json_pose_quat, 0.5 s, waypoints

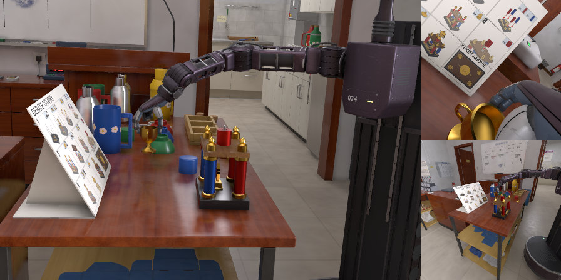R 607 -444 884, 0 0 -100, 82 -58 0, 52, tips 13 6 105, 20 71 106, 5 70 105, -9 35 47, -18 35 43. Base. Camera 1461 913 1245, -62 -75 -23, -78 62 5
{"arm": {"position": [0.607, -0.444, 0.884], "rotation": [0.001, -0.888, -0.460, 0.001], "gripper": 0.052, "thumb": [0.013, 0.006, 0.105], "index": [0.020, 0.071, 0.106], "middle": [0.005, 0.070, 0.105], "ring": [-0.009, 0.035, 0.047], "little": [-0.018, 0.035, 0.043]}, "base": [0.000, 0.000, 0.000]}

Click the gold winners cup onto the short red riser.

{"arm": {"rotation": [-0.001, -0.890, -0.456, 0.000], "gripper": 0.037, "thumb": [0.014, 0.022, 0.104], "index": [0.019, 0.064, 0.105], "middle": [0.005, 0.061, 0.104], "little": [-0.018, 0.034, 0.043]}, "base": [0.036, 0.133, -0.221]}
